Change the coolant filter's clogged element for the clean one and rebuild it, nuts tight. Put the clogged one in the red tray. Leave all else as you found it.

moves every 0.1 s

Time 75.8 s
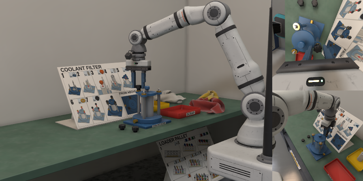C509 R502558648500600500414500552036e583477608

R500500500500562500500
R500500500500558500500
R500500500500538500500
hold
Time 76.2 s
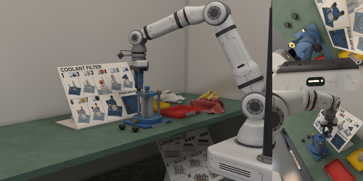C509 R502558648500600500464500593036e583477608

hold
R500500500500500500500
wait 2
R500499500500499500484
R500499500500495500500
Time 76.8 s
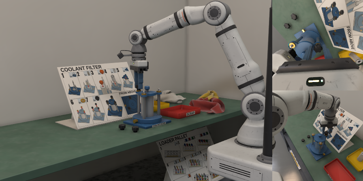C509 R502558648500600500464500593036e583477608

R500499500500475500500
R500500500500453500500
R501500499500441500500
R501500499500438500500
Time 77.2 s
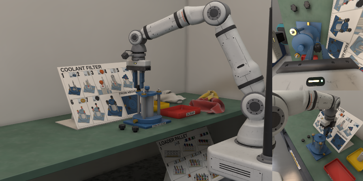C509 R502558648500600500415500553025e583477608

R501500499500438501500
R501500499500438501500
R501500499500438501500
R500500499500438500500
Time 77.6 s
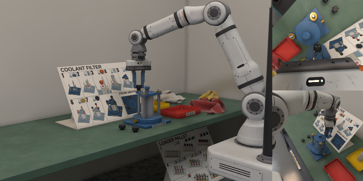C509 R502558648500600501405500469025e583477608

R500500499500438500500
R500500499500439501500
R500500499500439501500
R500500499500438501500
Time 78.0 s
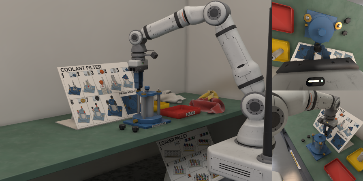C509 R502558649500600501462501407025e583477608

R500500499500438500500
R500500499500438500500
R500500499499438501500
R500500499499438501500
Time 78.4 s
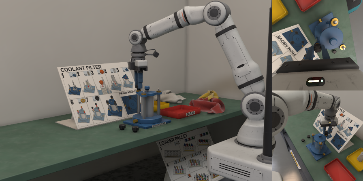C509 R502558649500600500547500412025e583477608

R500500499500438501500
R500500499500438501500
R500500499500438501500
R500500499500439501500
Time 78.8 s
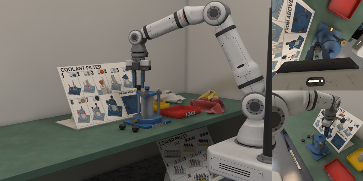C509 R502558649500600500598500479025e583477608

R500500499500439501500
R500500499500438501500
R500500499500438501500
R501500499499442501500
